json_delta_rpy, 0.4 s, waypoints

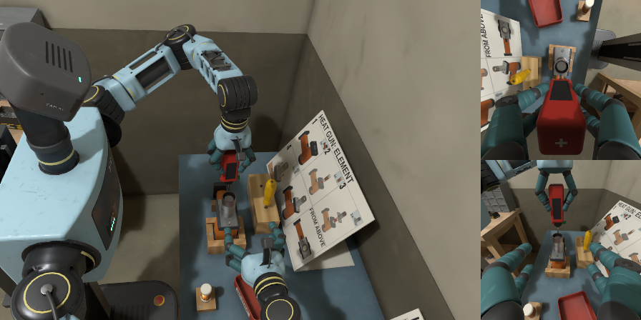R 417 -86 287, -8 94 -34, 100 8 0, 84, tips 19 -50 131, 19 50 131, -19 50 131, -19 -50 131. L 389 109 308, 0 1 -100, -100 -10 0, 32, tips 18 24 130, 19 -24 130, -19 -26 130, -19 26 130. Base. Camera 291 -455 946, 14 66 -73, 99 -12 9

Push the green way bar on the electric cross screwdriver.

{"right": {"position": {"x": 0.2, "y": 0.9, "z": -0.6}, "rotation": {"roll": -0.2, "pitch": 0.1, "yaw": 0.2}, "grip": 0.74, "thumb": {"thumb_x": 0.0, "thumb_y": 0.6, "thumb_z": -0.6}, "index": {"index_x": 0.0, "index_y": 0.5, "index_z": 0.1}, "middle": {"middle_x": 0.0, "middle_y": 0.5, "middle_z": 0.1}, "ring": {"ring_x": 0.0, "ring_y": -0.2, "ring_z": 0.0}}, "left": {"position": {"x": -7.0, "y": -1.3, "z": 11.1}, "rotation": {"roll": -0.1, "pitch": -0.2, "yaw": -0.1}, "grip": 0.16, "thumb": {"thumb_x": -0.7, "thumb_y": -21.3, "thumb_z": -7.2}, "index": {"index_x": 1.0, "index_y": 34.7, "index_z": -17.9}, "middle": {"middle_x": 1.0, "middle_y": 37.8, "middle_z": -19.8}, "ring": {"ring_x": 1.0, "ring_y": -37.1, "ring_z": -18.0}}, "base": {"forward": 0.5, "left": 0.5, "turn_left": 0.0}}
